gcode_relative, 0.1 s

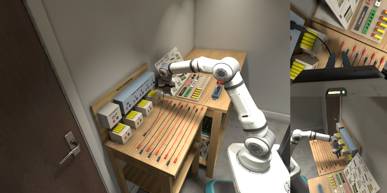R 532 -403 124, 2 -32 -95, -100 -10 1, 21. Base. Camera 454 681 821, 18 -81 -55, -98 -14 -12

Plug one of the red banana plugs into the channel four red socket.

G91 G1 X-2.1 Y-3.3 Z-10.6 A-0.2 B-0.1 C-4.0 S21.2
